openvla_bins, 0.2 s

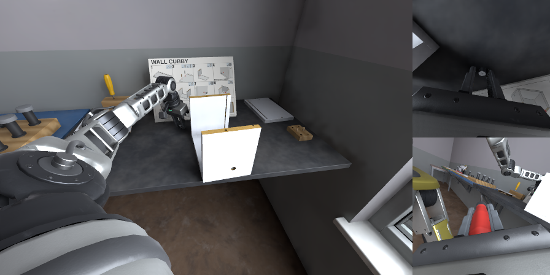R 72 309 267, -90 -32 29, 40 -87 29, 27. L -119 -59 769, 15 65 75, -85 -30 43, 25. Base. Head 46 35. Camera 1215, 0 -82 -58

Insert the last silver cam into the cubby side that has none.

128 128 128 128 128 128 39 128 128 128 128 127 129 0 128 128 128 128 128
